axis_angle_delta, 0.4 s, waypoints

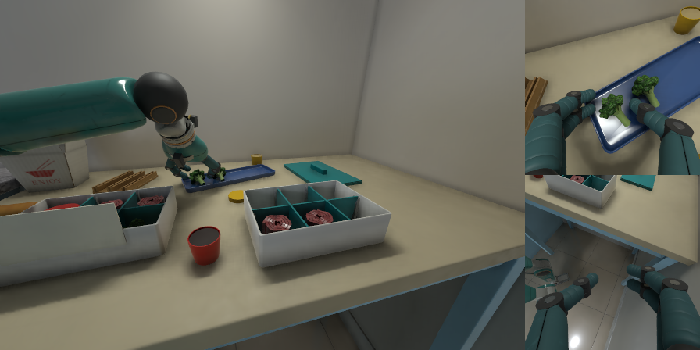R 404 -235 96, 33 56 -76, 93 -34 15, 39, tips 0 -29 146, 12 27 146, -12 28 147. L 479 432 33, 52 43 -74, 51 -85 -14, 47, tips 0 32 145, 12 -31 146, -12 -32 146. Base. Head 32 20. Camera 187 49 194, 80 49 -35, 53 -85 0

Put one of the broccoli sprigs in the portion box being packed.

right position: 0.0 0.1 0.0; gripper: 4.0; thumb: 0.0 0.0 -0.1; index: 0.0 0.0 0.0; middle: 0.0 0.1 0.0
left rotation: 0.00 -0.01 -1.00 0.5; gripper: 3.2; thumb: 0.0 -0.8 -0.1; index: 0.0 0.8 -0.1; middle: 0.0 0.7 -0.1
base: 0.0 0.0 0.0
